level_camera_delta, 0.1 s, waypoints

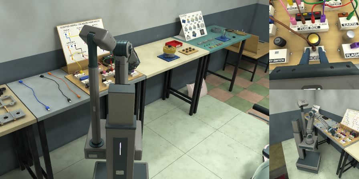R -65 907 1774, -42 77 48, 74 -1 67, 26. Base. Camera 1808, 2 50 86, 100 -4 0

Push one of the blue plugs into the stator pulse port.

R514468485500500500500 B500500500
